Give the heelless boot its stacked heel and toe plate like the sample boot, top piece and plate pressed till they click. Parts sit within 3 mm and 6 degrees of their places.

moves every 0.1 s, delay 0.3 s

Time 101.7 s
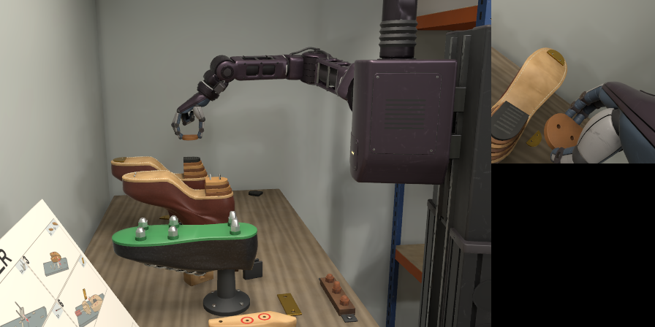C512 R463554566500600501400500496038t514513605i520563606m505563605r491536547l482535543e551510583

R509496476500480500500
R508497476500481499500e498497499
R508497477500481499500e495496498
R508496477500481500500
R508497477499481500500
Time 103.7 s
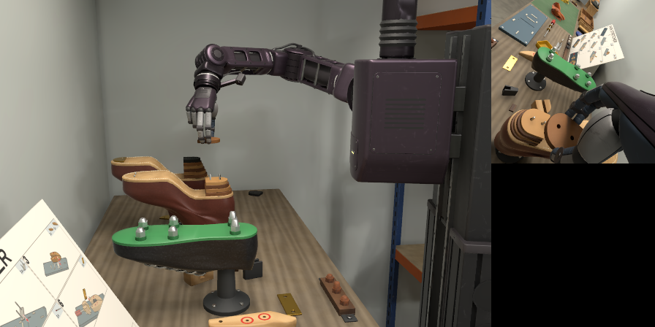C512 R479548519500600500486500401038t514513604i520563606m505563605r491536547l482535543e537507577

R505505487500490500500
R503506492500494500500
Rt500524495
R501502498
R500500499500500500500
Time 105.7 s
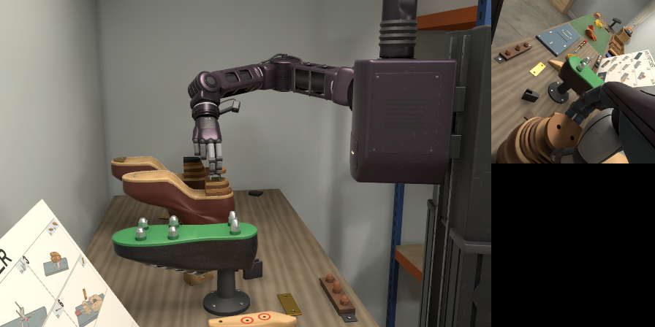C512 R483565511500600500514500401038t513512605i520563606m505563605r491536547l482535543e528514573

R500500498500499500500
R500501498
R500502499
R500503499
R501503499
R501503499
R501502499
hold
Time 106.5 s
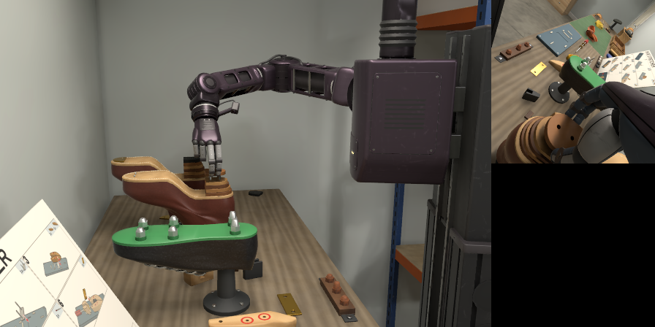C512 R483565511500600500514500401038t513512605i520563606m505563605r491536547l482535543e528514573

hold
hold
R500502499
R500504499
R501505499
R501504499t502518497i499491498m500491498
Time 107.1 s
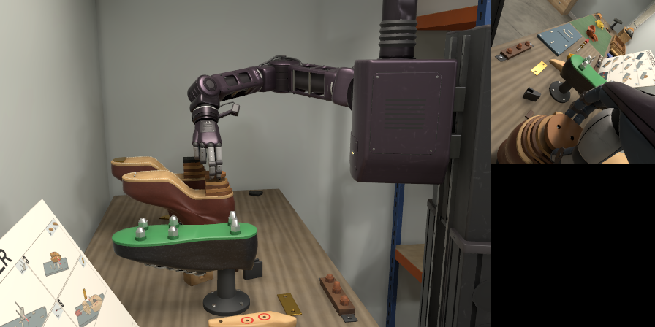C512 R483566511500600500514500401038t513512605i520563606m505563605r491536547l482535543e528515573

Rt501506499i500497499m500497499
Rt500499500i500501500m500501500
Rt500497500i500503500m500503500
Rt500496500i500505500m500505500
Rt499495500i500508500m500507500r500500503l500500502
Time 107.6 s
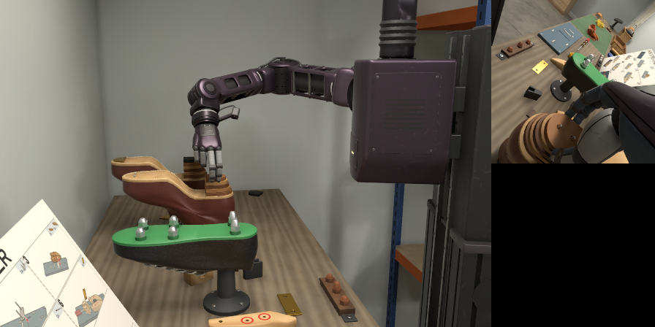C512 R483569511500600500514500401039t513512605i520563605m506563605r491536547l482535543e528516573

Rt499498500i500505500m500505500r500499503l500499503
Rm500502500r500500504l501498505
Rt500501500r500500503
Rt500501500i499499500r500500503l500500502
Rl500500501
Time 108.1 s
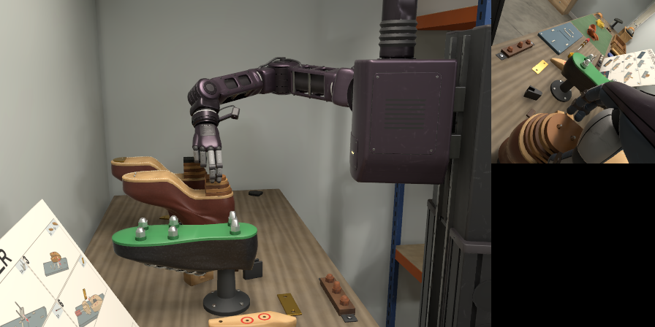C512 R483569511500600500514500401052t513506605i520571606m506571605r491535549l482534545e528516573

Rr500500502l500500502
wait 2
R501497499r500499501
R501493499
R500483499
R500473499t500496500i500504500m500504500
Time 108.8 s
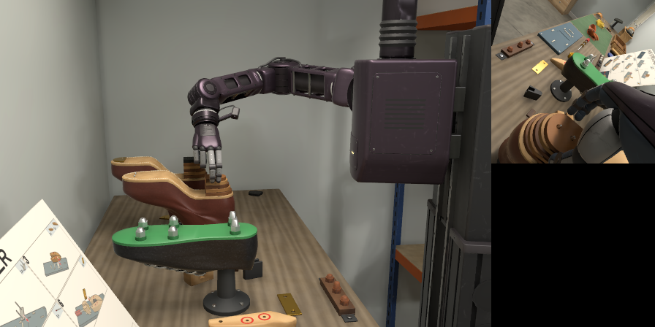C512 R483569511500600500514500401050t513507605i520571606m506571605r491535554l482533550e528516573

R501465501500501500500
R503464505500504500500e509483503
R505476514500509500500
R506490521500513500500
R507503528500517500500
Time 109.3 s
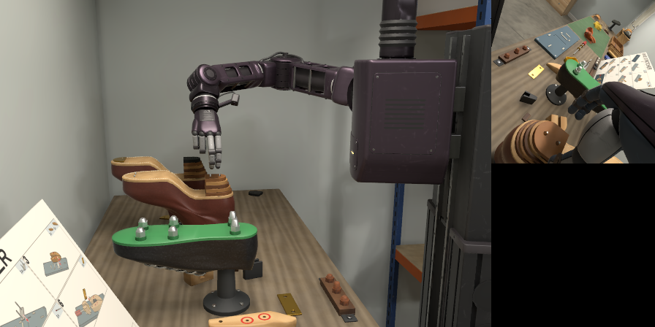C512 R483558511500600500514500401056t513505605i520573606m506574605r491534555l482533550e529512573

R507509530500519500500
R507512531500519500500
R508512531501519500500
R508512530501519500500
R508512530500520499500
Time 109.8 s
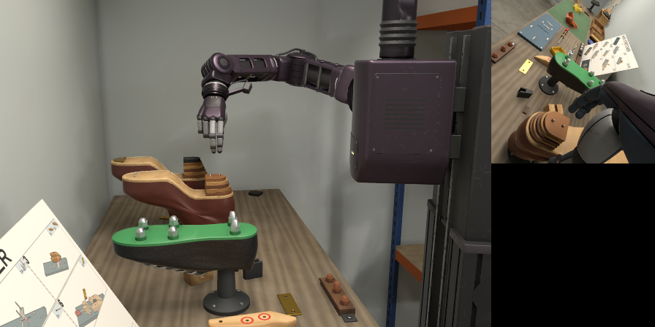C512 R485554523500600500489500401058t513504605i520574606m506575605r491534555l482533550e541511580

R507512531500520500500
R507512531500519500500
R507512531500519500500
R507512531501519500500
R507512531501519500500
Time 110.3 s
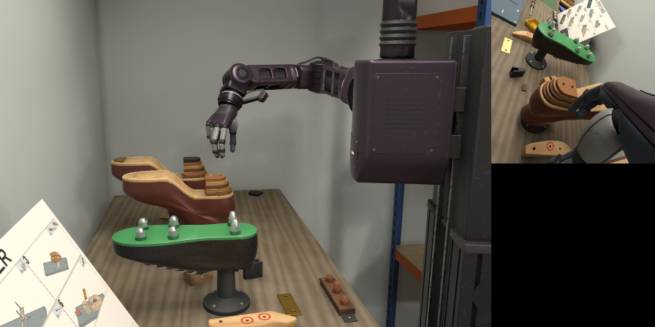C512 R489560540500600500455500411058t513504605i520574606m506575605r491534555l482533550e558517586

R508512531500519500500
R507512531500519500500
R507512531501520500500
R507512531501520500500
R507512531500519500500
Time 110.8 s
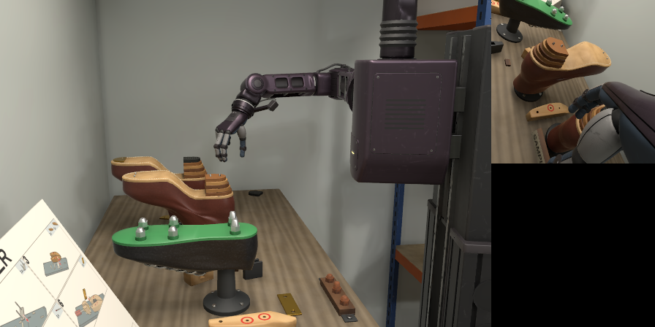C512 R493567556500600499428500431058t513504605i520574606m506575605r491534555l482533550e573521587

R507512531500519500500
R507512531501520500500e516507497
R507512532501520500500e514507496
R507512532500519500500
R506511531500519500500
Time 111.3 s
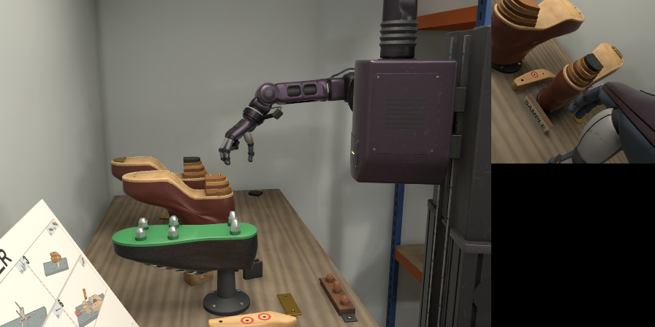C512 R497574573500600499408500460058t513504605i520574606m506575605r491534555l482533550e583524587

R507513531501520500500
R507512531501520500500
R507512531501519500500
R507512531500519500500
R507512531500519500500
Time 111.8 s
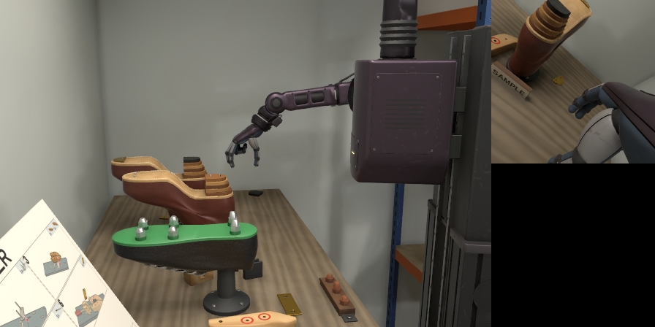C512 R500580590500600500400500495058t513504605i520574606m506575605r491534555l482533550e588526586

R507511531501519500500
R507512531501520500500
R506512531501520500500
R506512531500519500500
R507512531500519499500
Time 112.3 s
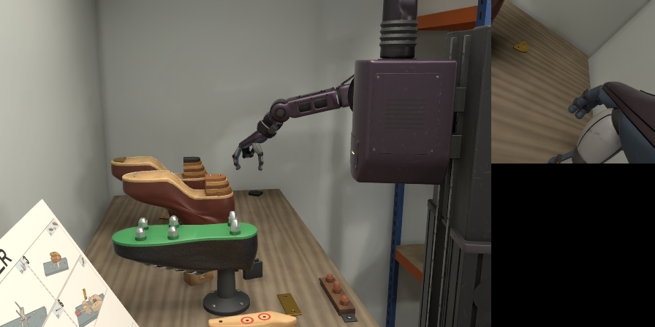C512 R504586607500600499404500529058t513504605i520574606m506575605r491534555l482533550e589526585

R507511531501519500500
R506511530501519500500
R506510527501517500500
R504508521501513500500
R503505513501509500500
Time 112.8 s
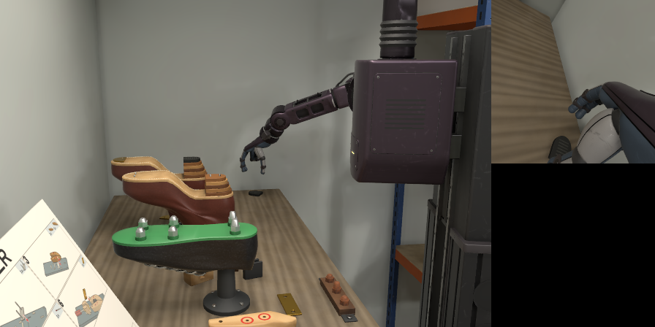C512 R508593624500600499420500560058t513504605i520574606m506575605r491534555l482533550e585525586

R502502506
R501500501
hold
hold
hold
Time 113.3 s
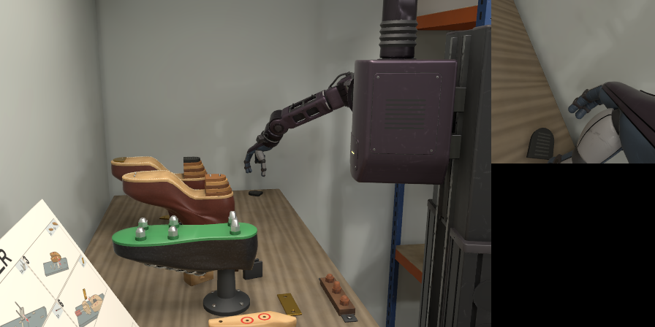C512 R510597634500600500434500575058t513504605i520574606m506575605r491534555l482533550e580525587

hold
R499500498
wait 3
R499503499
R499509500
R498518500499500499500
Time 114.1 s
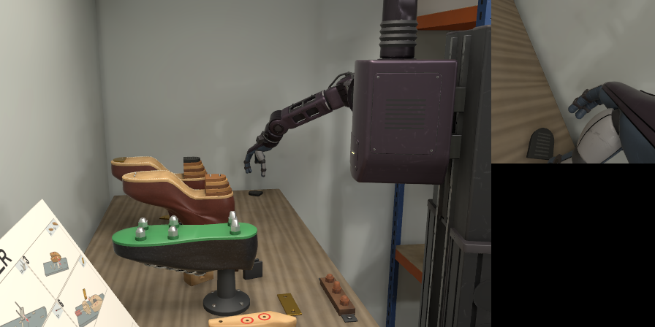C512 R510597634500600500434500575058t513504605i520574606m506575605r491534555l482533550e580525587

R497524500
R498527500
R500527499
R500522498
R500516498
